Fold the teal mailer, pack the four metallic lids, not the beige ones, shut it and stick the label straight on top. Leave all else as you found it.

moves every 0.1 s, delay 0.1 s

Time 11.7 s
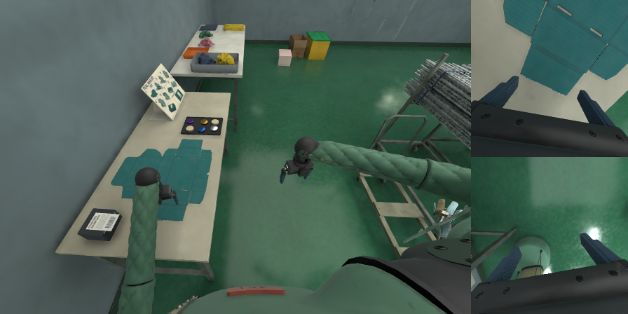C547 R567679378500600500598500521110e668597305 L415695353500600500598500521110e422683234 E488548

B507456537
B508455538
B508453540
B508452541
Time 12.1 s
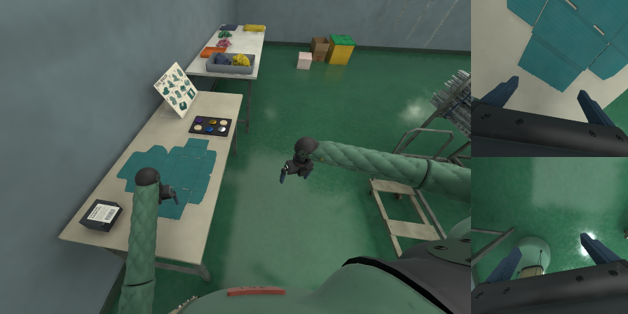C547 R568679379500600500598500521110e668597305 L415696353500600500598500521110e422683235 E488548

B509451542
B509450542
B509449543
B509447545
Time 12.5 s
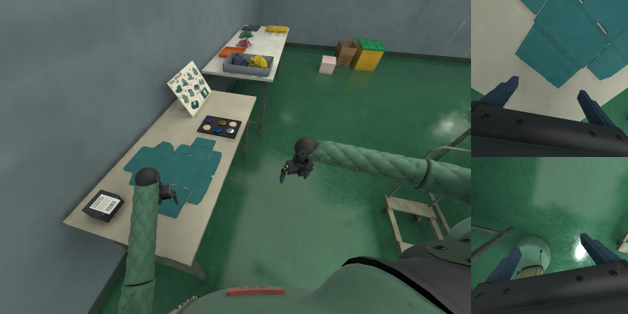C547 R567679378500600500598500521110e667597305 L415696353500600500598500521110e422683235 E488548

B510447546
B510445547
B510446546
B510444547
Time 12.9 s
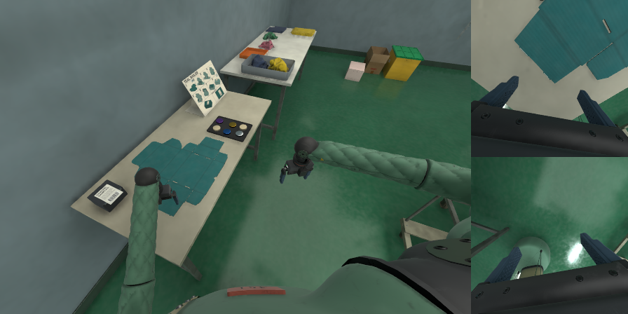C547 R567679379500600500598500521110e668597308 L415696353500600500598500521110e424683234 E488548

B510444547
B510443548
B510444548
B510443548
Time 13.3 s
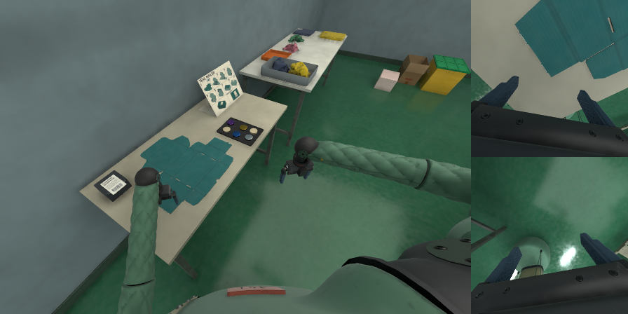C547 R567679378500600500598500521110e667597304 L414696353500600500598500521110e421683235 E488548

B511442550
B511442549
B511442550
B510442549
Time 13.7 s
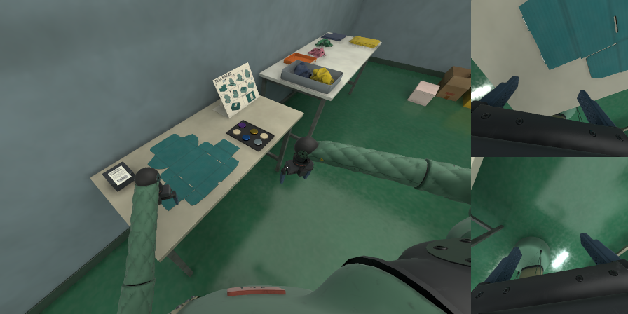C547 R567679379500600500598500521110e668597308 L415696353500600500598500521110e424683234 E488548

B510443549
B510443548
B510444547
B511443549
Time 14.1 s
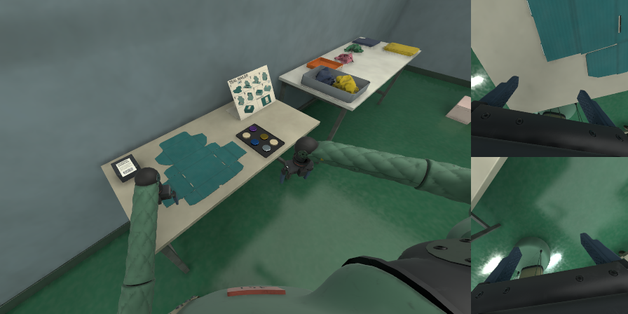C547 R567679378500600500598500521110e667597304 L414696353500600500598500521110e421683235 E488548

B510445548
B510446546
B510445546
B510446546
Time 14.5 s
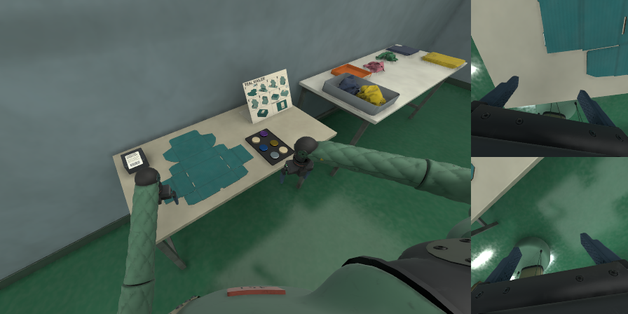C548 R567679378500600500598500521110e668597308 L414696353500600500598500521110e424683234 E488548

B509446546
B509448544
B509450543
B509451542
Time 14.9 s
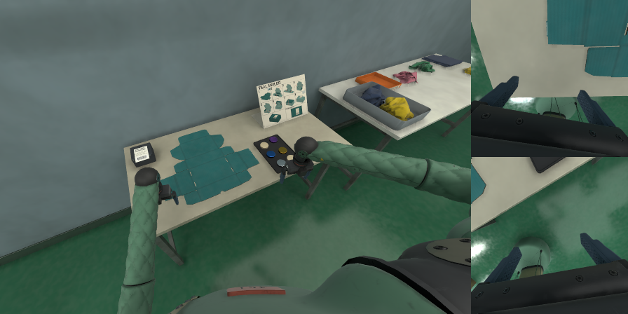C547 R567679378500600500598500521110e668597308 L414695353500600500598500521110e424683234 E488548

B509451542
B508452541
B508453540
B508455537
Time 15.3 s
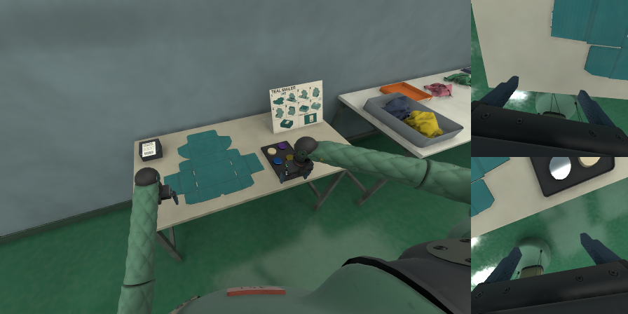C548 R567679378500600500598500521110e668597308 L414696353500600500598500521110e424683234 E488548

B508455537
B507459535
B507460535
B506461534
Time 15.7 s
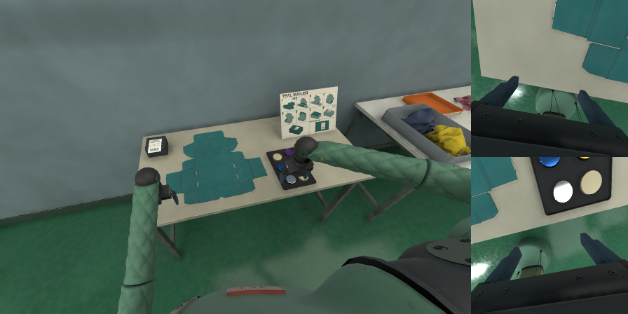C548 R567679378500600500598500521110e667597305 L414695353500600500598500521110e422683234 E488548

B506462532
B506465529
B506466529
B505468528
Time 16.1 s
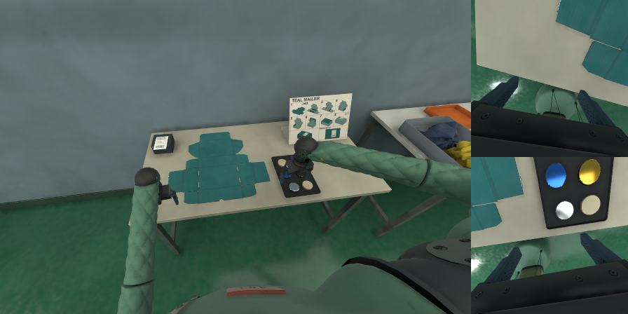C548 R567679378500600500598500521110e668597308 L414696353500600500598500521110e424683234 E488548

B505470526
B504472523
B504473522
B504476520
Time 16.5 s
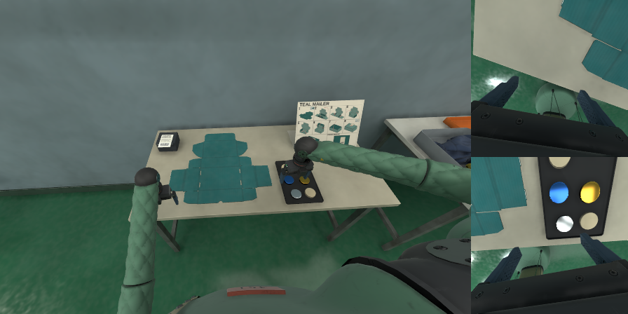C548 R567679378500600500598500521110e668597308 L414696353500600500598500521110e424683234 E488548

B504478519
B503480517
B502482515
B502484513
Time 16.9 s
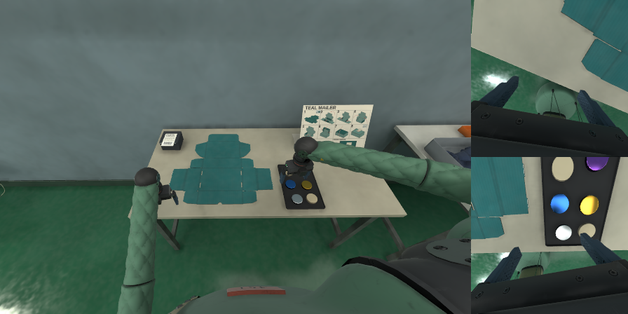C548 R567679378500600500598500521110e668597308 L414696353500600500598500521110e424683234 E488548

B502487512
B502489510
B501491508
B501493505
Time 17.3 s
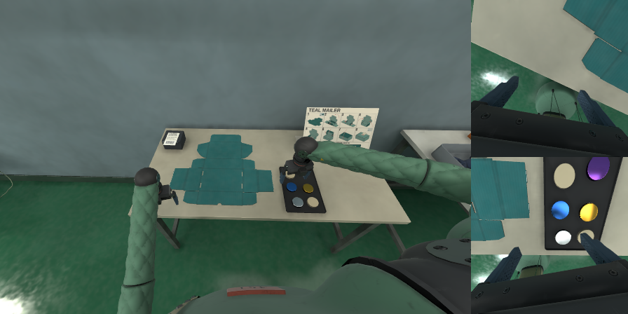C548 R567679378500600500598500521110e668597308 L414696353500600500598500521110e424683234 E488548

B501496503
hold
hold
hold
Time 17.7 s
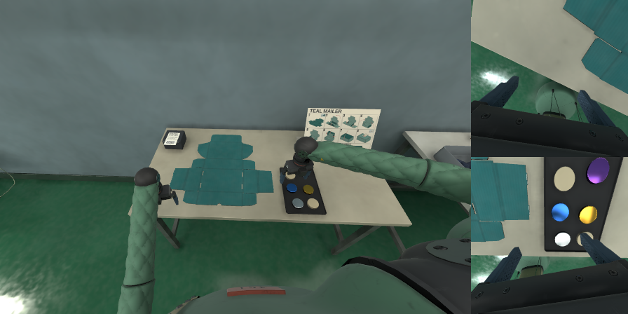C548 R567679378500600500598500521110e668597308 L414696353500600500598500521110e424683234 E488548

hold
R499499499
R496499498499502502500
R491499496499504504500
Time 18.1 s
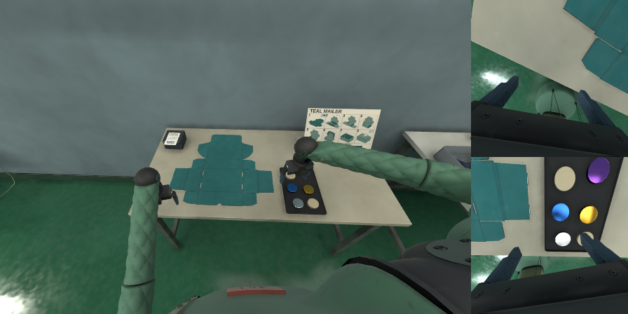C548 R567679378499600499598501520110e668597308 L415696353500600500598500521110e424683234 E488548

R486498495498505505500e497501505
R482497494497507506500e496501507
R478497493496509508500e495502507
R474497491495510509500e495504506
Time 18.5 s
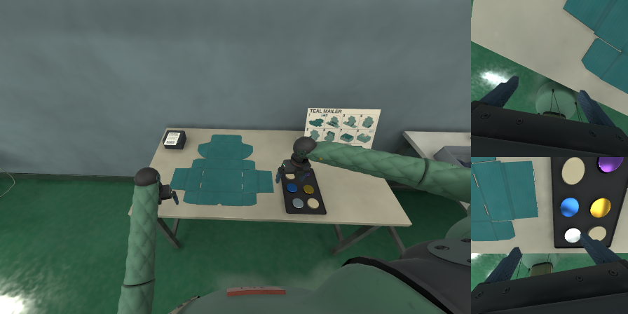C548 R560679376490599496599511510110e668597309 L415696353500600500598500521110e424683234 E488548

R470495490494512510500e494503508
R467494489492514511500e494503509
R464492488490516512500e494503509
R461489487488518514500e493502510
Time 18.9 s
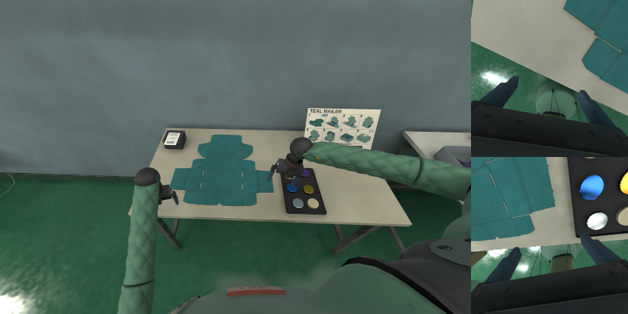C548 R547677372473595488596526488110e666598312 L415696353500600500598500521110e424683234 E488548

R459486488487520514500e493502510
R456484487484522514500e492503511
R455481488482523514500e491503512
R455478489479524514500e491501513
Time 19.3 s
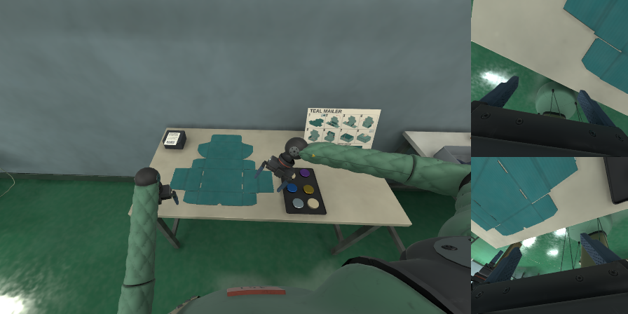C548 R532672367453586481583536458110e664598315 L415696353500600500598500521110e424683234 E488548

R454474490476526514500e491500514
R454471492473527513500e490500515
R456469495471527512500e490499515
R457468498468527512500e490499515
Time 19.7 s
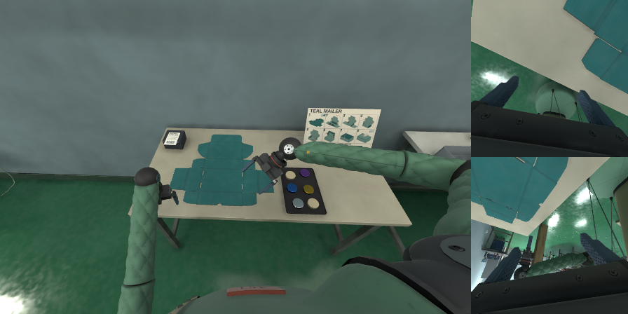C548 R513662364430567476554527420110e661597320 L415695353500600500598500521110e424683234 E488548

R459467501465528511500e489499515
R462467505463528510500e489499515
R465467509460528509500e489498516
R468470513459527508500e488498516
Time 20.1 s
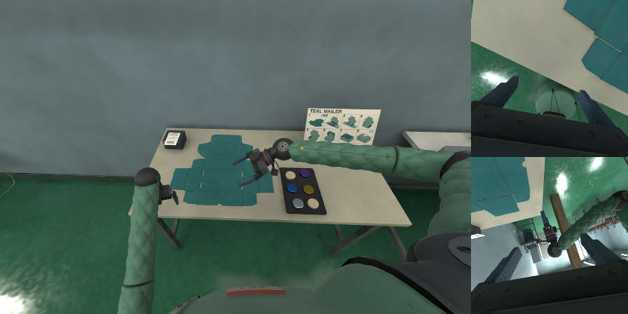C548 R495647366411541481511477403110e656595328 L415696353500600500598500521110e425683234 E488548

R470472517456528507500e488497516
R473476520454528507500e488496516
R478482521454527506500e488496516
R481486524452527506500e488495516
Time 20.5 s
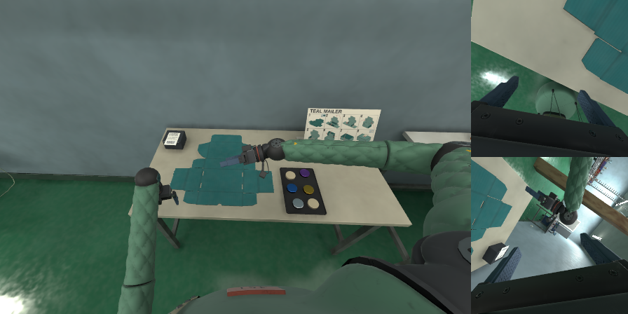C548 R485639374403525495485428433110e653593333 L415696352500600500598500521110e425683234 E488548

R485492524452527505500e488494516
R489499524453526504500
R492504523452526504500
R495509523452528503500
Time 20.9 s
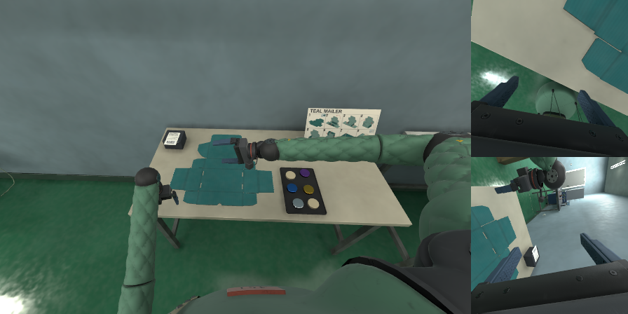C548 R480636384404523516477403503110e649589339 L415695352500600500598500521110e425683234 E488548

R499515520453528502500
R503520517454528501500e487487517
R506523513456528501500e487485517
R510525509459529500500e486484517
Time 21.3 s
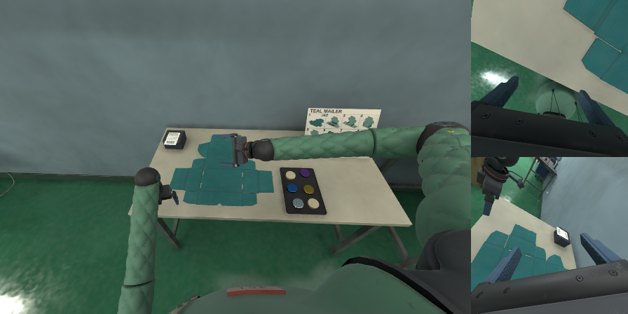C548 R480644393414538533496429571110e644585345 L415695352500600500598500521110e425683234 E488548

R513527505460529499500e487484516
R515528501461530497500e487485516
R517527497465529496500e487485515
R520527492467530495500e489484514
